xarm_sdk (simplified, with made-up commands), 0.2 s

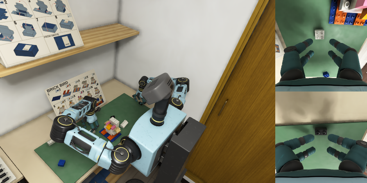R 427 -441 37, 0 0 -100, -100 2 0, 28, tips 19 -22 109, 19 22 109, -19 22 109, -19 -22 109. L 470 57 84, -1 0 -100, -100 -5 1, 41, tips 18 29 131, 19 -29 131, -19 -28 131, -19 28 131. Base. Camera -180 582 1027, 43 -68 -59, -78 -61 14
right.set_servo_cartesian([427.0, -440.9, 37.4, 179.8, 0.0, -91.4])
right.set_gripper_position(211)
right.move_thumb(18.5, -22.0, 109.0)
right.move_index(18.6, 22.0, 109.1)
right.move_middle(-18.6, 21.9, 108.8)
right.move_ring(-18.6, -22.0, 109.2)
left.set_servo_cartesian([469.6, 56.8, 83.7, 179.6, 0.1, -87.0])
left.set_gripper_position(313)
left.move_thumb(18.5, 28.6, 131.3)
left.move_index(18.6, -28.7, 131.3)
left.move_middle(-18.6, -28.3, 130.9)
left.move_ring(-18.6, 28.2, 131.1)
base.move(0.0, 0.0, 0.0)

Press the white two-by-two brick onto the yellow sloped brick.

right.set_servo_cartesian([426.9, -441.1, 37.1, 179.8, 0.0, -91.3])
right.set_gripper_position(214)
right.move_thumb(18.5, -21.9, 109.0)
right.move_index(18.6, 21.5, 108.9)
right.move_middle(-18.6, 21.3, 108.1)
right.move_ring(-18.6, -22.1, 109.3)
left.set_servo_cartesian([473.8, 62.2, 62.2, 180.0, 0.1, -86.7])
left.set_gripper_position(307)
left.move_index(18.6, -28.3, 130.5)
left.move_middle(-18.6, -28.9, 131.0)
left.move_ring(-18.6, 28.1, 131.4)
base.move(0.0, 0.1, 0.0)
